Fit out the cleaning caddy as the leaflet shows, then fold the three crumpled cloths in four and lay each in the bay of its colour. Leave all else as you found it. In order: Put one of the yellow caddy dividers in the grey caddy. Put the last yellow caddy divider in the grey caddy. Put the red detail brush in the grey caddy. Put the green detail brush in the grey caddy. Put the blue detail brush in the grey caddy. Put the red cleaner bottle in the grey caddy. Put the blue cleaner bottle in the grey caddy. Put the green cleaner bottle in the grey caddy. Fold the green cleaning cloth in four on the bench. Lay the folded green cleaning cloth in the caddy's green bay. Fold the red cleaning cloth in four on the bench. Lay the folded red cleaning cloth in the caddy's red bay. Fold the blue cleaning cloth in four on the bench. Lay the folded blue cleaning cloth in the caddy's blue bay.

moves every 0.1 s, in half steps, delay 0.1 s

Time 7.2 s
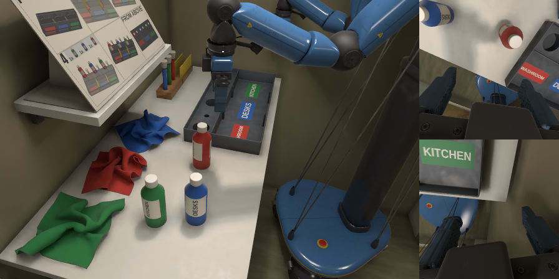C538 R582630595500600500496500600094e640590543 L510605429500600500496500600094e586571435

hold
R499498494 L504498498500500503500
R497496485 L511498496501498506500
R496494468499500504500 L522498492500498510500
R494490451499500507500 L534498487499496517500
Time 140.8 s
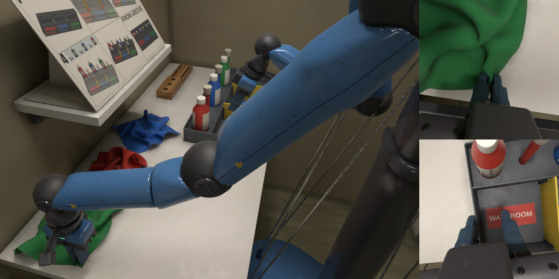C538 R524637472465593509520499598037e614603433 L428674354500600500597500476008e503591348

R490500465505482494500 L521484499
R485502462505478494500 L524486499500498500500
R482504459505476494500 L530490499500496500500
R480506458506472492500 L535494498500496500500
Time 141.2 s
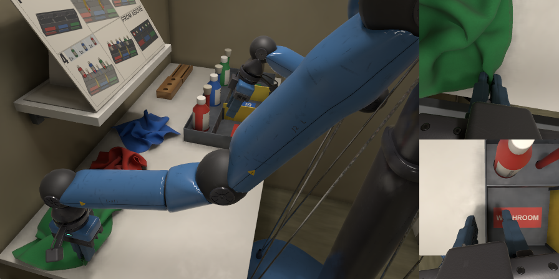C538 R521637464468594507506494600039e614604439 L433671354500600500597500477008e510595347

R479508457506468492500 L538498501501496498500
R479508454505468491500 L538498501501494498500
R479506454505468491500 L540498499500494500500
R479506454506468492500 L540500499500494500500
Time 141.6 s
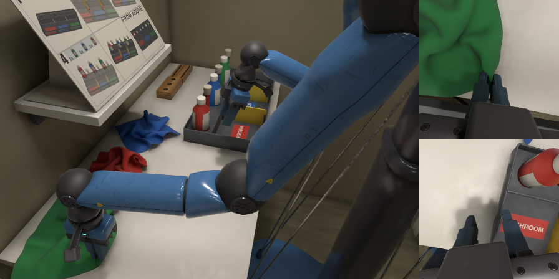C538 R516639454472596505482490598039e609606446 L441670354500600500598500481008e519600347

R479506454506468492500 L541500500498494499500
R477506455506468489500 L540498499498494499500
R477508455506466489500 L540498499500494500500
R477508455506466492500 L540498499500496500500
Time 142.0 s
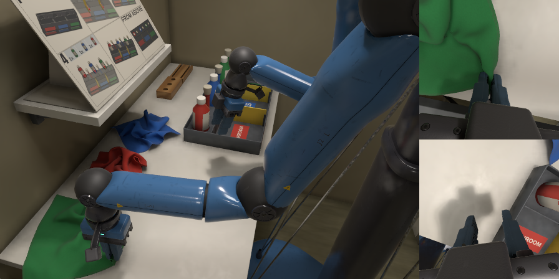C538 R511640444478597504458486590039e601608449 L450670354500600499599500485008e528604346

R476506457505468494500 L543498499501496498500
R474506460504468493500 L547500500501494498500
R469506462504468493500 L550500500500492500500
R464508465504468493500 L555500499500492500500
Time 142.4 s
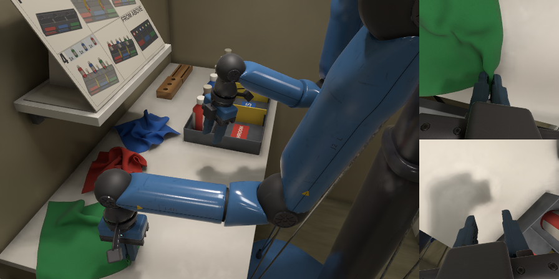C538 R505642435483598504436486575039e591609449 L459669354500600500599500490008e537607345

R460508470504466493500 L558500499500492500500
R458508473502466494500 L561502499500492500500
R456506471502468494500 L561502499500492500500
R456506471501468493500 L562502500500492500500
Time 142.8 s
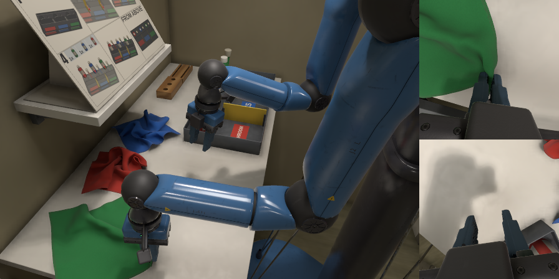C538 R496644428487599502418488556039e579609446 L472670353499600500600501496008e550609344

R458508473501466493500 L562502500501492498500
R458508473502466494500 L562502497501492498500
R458506473501468496500 L561502499498492499500
R461506475501472496500 L555502499498492499500
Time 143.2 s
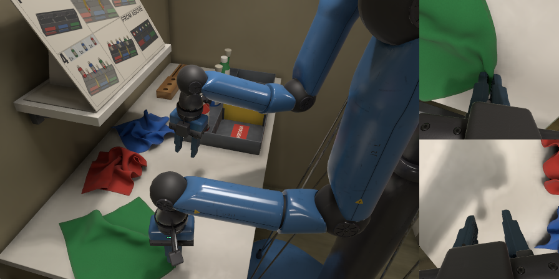C538 R486646422492600501406492533039e567607443 L486670353500600500600500502008e564609342

R467506480501476496500 L547500500500494500500
R476504485501482498500 L534500500500496500500
R485500490501488498500 L521500499
L510500498501498498500
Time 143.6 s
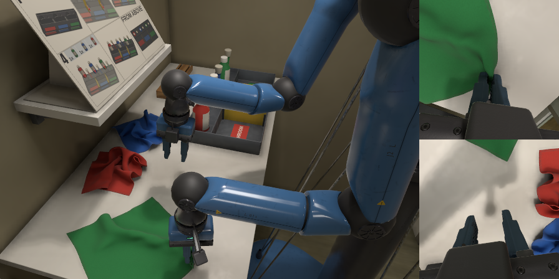C538 R480647418495600501402495517039e558605440 L495670353500600499600500506008e574608341

L503500500
L500500500500500500500
R500500500
hold
R500500500
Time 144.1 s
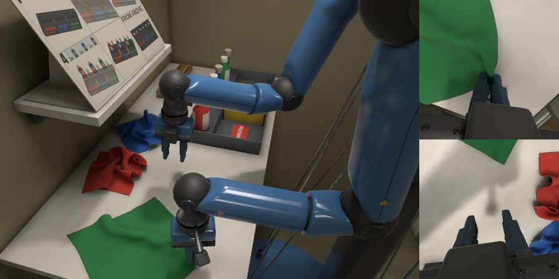C538 R480647417495600501401495516039e557605440 L496670353500600500600500507008e575608340

hold
L499500502
R498500499
hold
R500500500
hold
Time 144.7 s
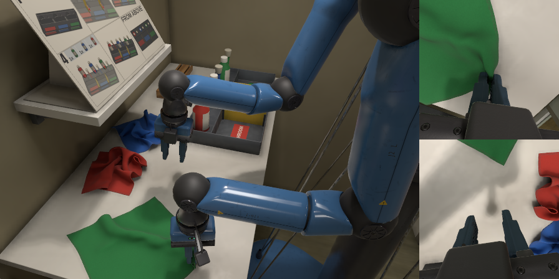C538 R479647417495600501401495516039e557605439 L496670353500600500600500507008e574608340

R500502500500498500500
R497504497500494500500
R492508491500488500500
R489514485500480500500
R487520481501474498500
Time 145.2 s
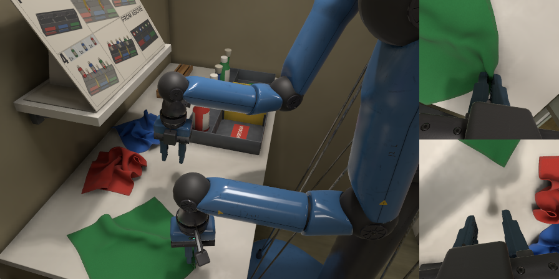C538 R478648417495600501401495512039e556604439 L496670353500600500600500507008e574608340

R482522477500470497500
R481524476498468499500
R481526476500466500500
R482526475501466498500 L500500500
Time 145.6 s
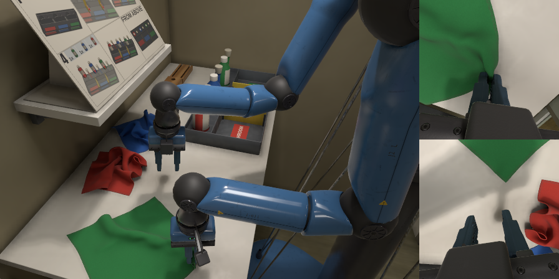C538 R475653412497600500401497490039e552603437 L496670353500600500600500507008e574608340

R482524475501466498500
R481524476498468499500
R481524476498468499500
R481524476501466498500
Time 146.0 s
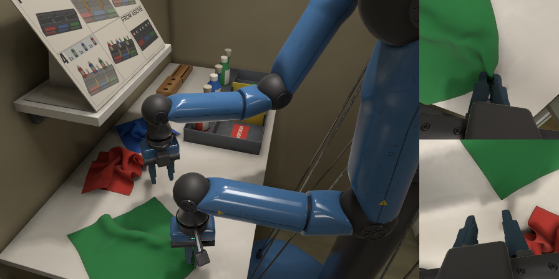C538 R471659406498600500407498464039e547600434 L496670353500600500600500507008e574608340

R479524475501466498500
R482526477498468499500
R484526479498472499500
R487524481500478500500
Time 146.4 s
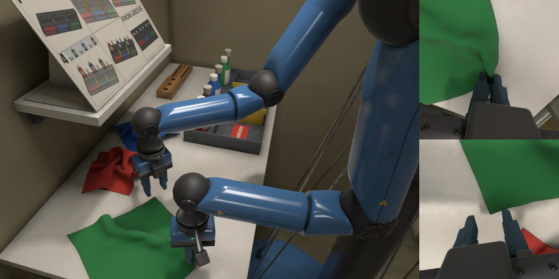C538 R466665401500600500419500442039e540596430 L496670353500600500600500507008e574608340

R489522485500484500500
R493524489500490500500
R495524493
R495522496
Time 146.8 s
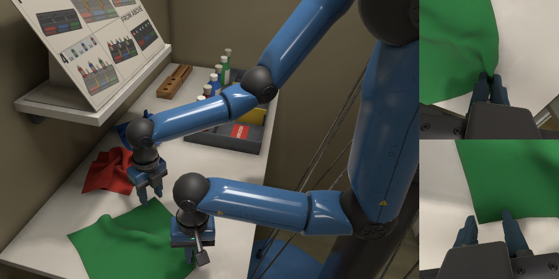C538 R464671398501600500427501432039e535592427 L496670353500600500600500507008e574608340

R497520497
R498516499
R498510499
hold
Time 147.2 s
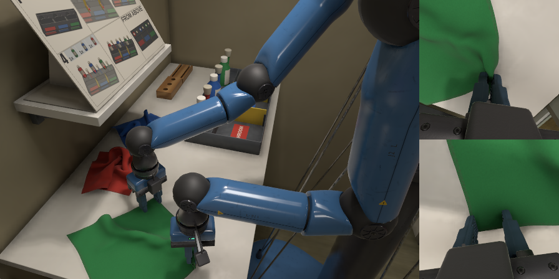C538 R463675397500600500427501431039e532590426 L496670353500600500600500507008e574608340

hold
hold
R502504501500500500495
hold
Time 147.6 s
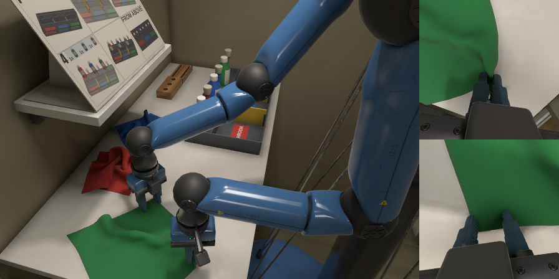C538 R463675397500600500427500431039e532590426 L496670353500600500600500507008e574608340

hold
hold
hold
hold
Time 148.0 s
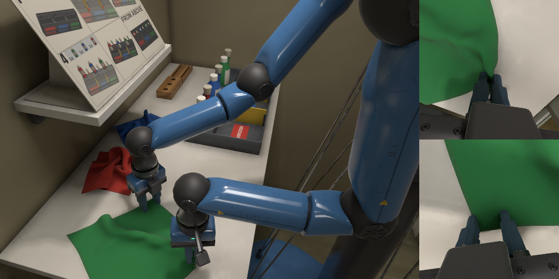C538 R463675397500600500427500431034e532590426 L496670353500600500600500507008e574608340

R503504500501500498495 L500500500
hold
hold
R502504501
R502504501500500500495
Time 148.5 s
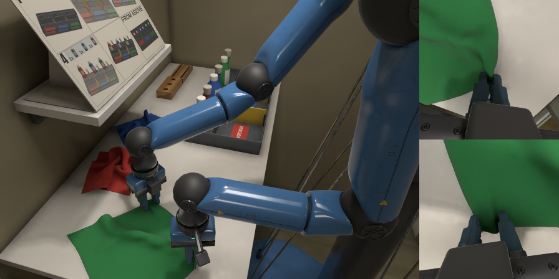C538 R463675397500600500427500431029e532590426 L496670353500600500600500507008e574608340

hold
hold
hold
R503504503498500499495
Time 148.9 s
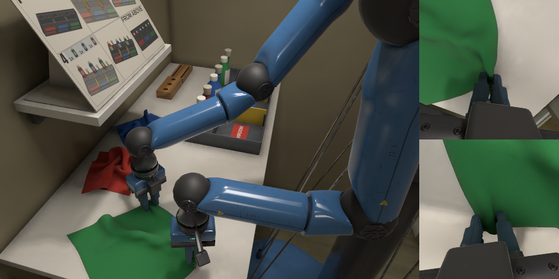C538 R463675397500600500427500431024e532590426 L496670353500600500600500507008e574608340

hold
hold
hold
R503504503501500498495
hold
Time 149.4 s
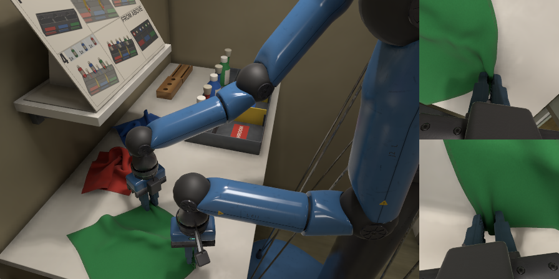C538 R463675397500600499427499431019e532590426 L496670353500600500600500507008e574608340

hold
hold
R502504501500500500493
R502504501500500500493
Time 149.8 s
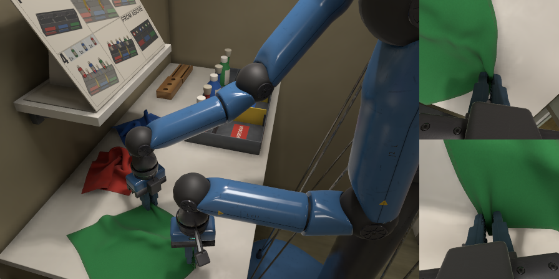C538 R463675397500600500427500431010e532590426 L496670353500600500600500507008e574608340

R503504503501500498495
R503504503501500498495
R502504501500500500495
hold
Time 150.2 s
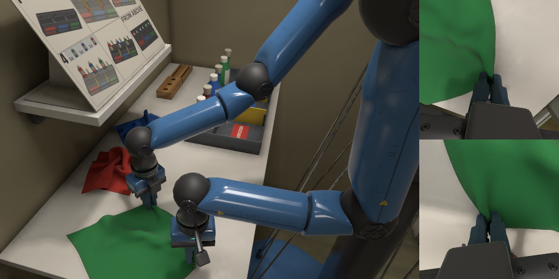C538 R463675397500600500427500431009e532590426 L496670353500600500600500507008e574608340

hold
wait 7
R505500504501502498500 L500498500500498500500
R505494504 L500496500500496500500
R505484504500504500500 L499492502500494500500
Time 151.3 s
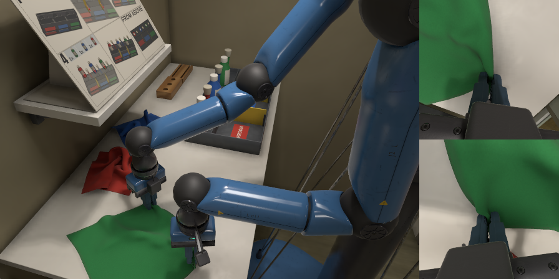C538 R463675397500600500427500432008e532590426 L496670353500600500600500507008e575608340

R506474505500508500500 L499490502500492500500
R512466510500512500500 L499484504500492500500
R517460514500516503500 L498478506500494503500
R523458519501520506500 L495470509501500506500
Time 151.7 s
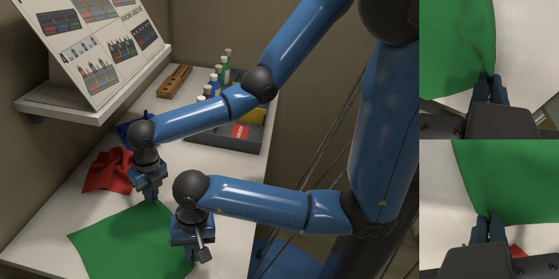C538 R464670398500600500423500436008e536593428 L495668353500600500599500513008e574608340

R531456526502524507500 L493464512502504507500
R536456532501530508500 L490458515502510510500
R537454536500532510500 L489456517501514511500
R540454536501532511500 L489454517501514511500
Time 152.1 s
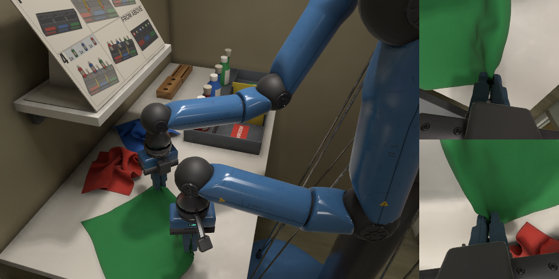C538 R471660404494600501413495451007e548601433 L494660356494600501599505510008e575607340

R539452535501534511500 L487450518501514511500
R538450532498532512500 L485448518501514511500
R538448529498532512500 L482448519503516513500
R537446528498532512500 L481446520501516514500
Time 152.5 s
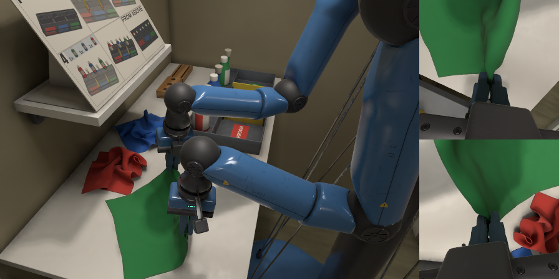C538 R479649411485599502404486474007e561606439 L491649360486599503599514499008e575607339

R535444527497530513500 L479444522500514513500
R535444527497528513500 L478444523500514513500
R535444524497528513500 L481444523500514513500
R530444520497528513500 L482444522500512513500
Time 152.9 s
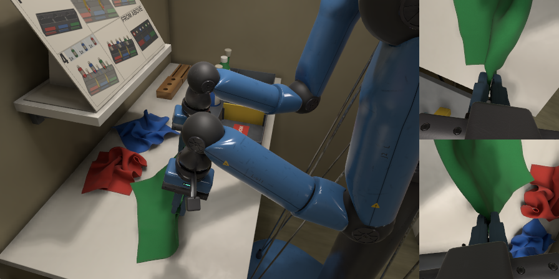C538 R487637417476597504403476497007e571608442 L486637364476597505596524488008e572608339

R524444518500524513500 L485444518500512513500
R520444514500520513500 L487442513501510514500
R515444507498516514500 L490442509501506514500
R512448505500512513490 L494448508503504513500
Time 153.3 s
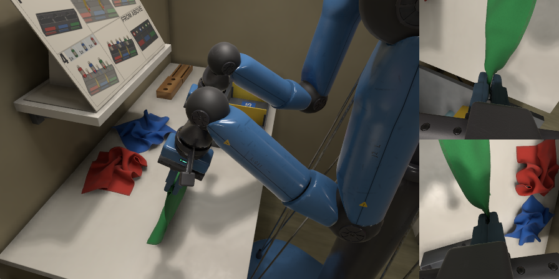C538 R493625421467594508407466515004e576609444 L483624368467594508592534480008e568609340

R507456504500508510500 L496458505502502510500
R503470503499506507500 L495470503502502507500
R502480501501504506500 L497480503501502506500
R500490500500502503500 L499490502
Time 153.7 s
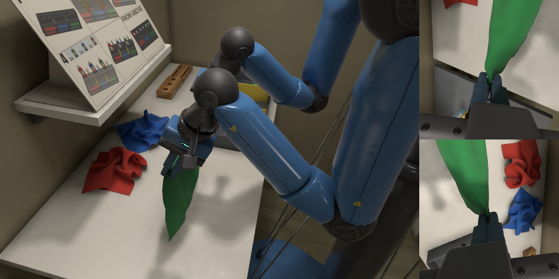C538 R495615422460591510411459522004e576609444 L482615370460591510588541478008e565609340

hold
hold
hold
hold
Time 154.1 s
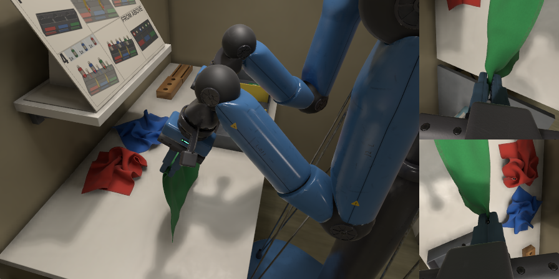C538 R495614422459591510412458522004e576609444 L482614370459591510588542478008e565609340

hold
hold
hold
hold
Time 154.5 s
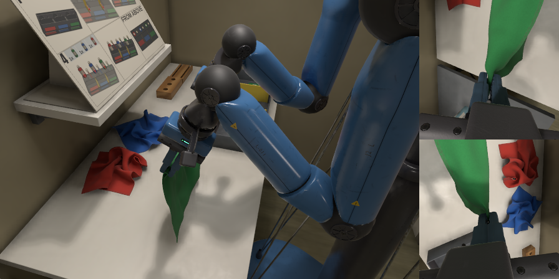C538 R495614422459591510412458522004e576609444 L482614370459591510588542478008e565609340

hold
hold
R499502502 L498504499
R496508502 L496508499500500497500
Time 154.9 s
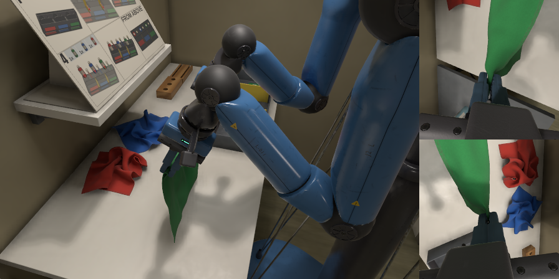C538 R495614422459591510412458522004e576609444 L482614370459591510588542478008e565609340

R491514505500500497500 L489514501498500496500
R485520508498500496500 L482520500498500496500
R480526509498500493500 L476524501499500494500
R474530510498502493500 L473528504498500493500
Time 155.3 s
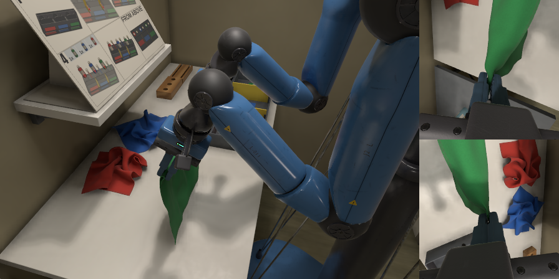C538 R493617423461592510411460522004e575609444 L479617370461592510589540477008e563609341

R471530510498502493500 L472532505498500493500
R471530510498500493500 L469532506498500493500
R471532510498500493500 L469532506498500493500
R470532509498500493500 L469530506498500493500
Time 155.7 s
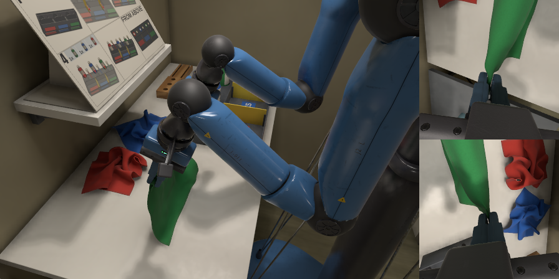C538 R487624425467594509409466523004e572608443 L473624371466594508591535477008e558609343

R471530507498500493500 L471532507498500493500
R472532508498500493500 L471532507498500493500
R470532509498500493500 L471530507498500493500
R470530509498500493500 L471530507499500492500
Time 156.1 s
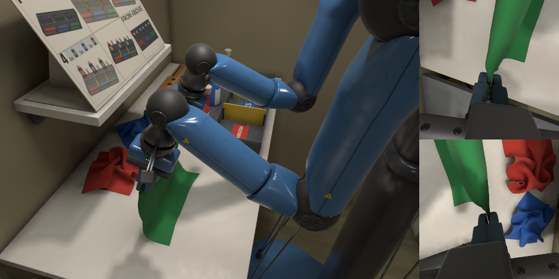C538 R480631427472596507407471523004e567607443 L466631372472596507593529476008e551609345

R470530509498500493500 L468532507498500493500
R471532507498500493500 L468532507498500493500
R471532507498500493500 L471530507498500493500
R471530507498500493500 L471530507498500493500
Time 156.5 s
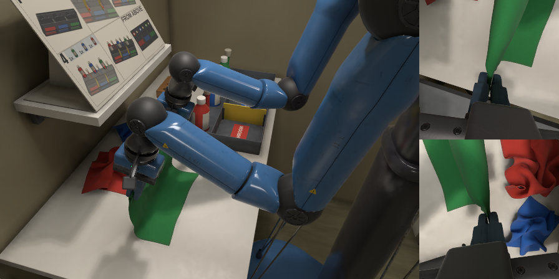C538 R473638429478597506406477524004e561606442 L459638374478597505594523476008e544608348

R471530507498502493500 L471532507498500493500
R472530508498502493500 L471530507499500494500
R475528508498500493500 L474526507499500494500
R476522506499500494500 L478522505499500494500
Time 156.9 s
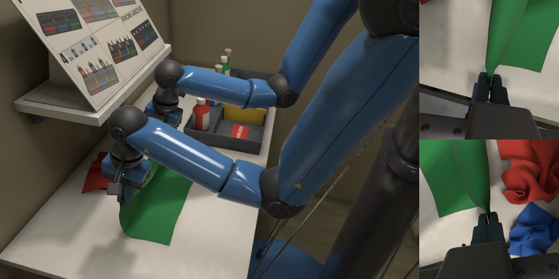C538 R467646431483598504405483525004e554604442 L453645376483598504595517476008e537606350

R483516504498500496500 L485516503498500496500
R490508502 L490510502
R497504500
hold
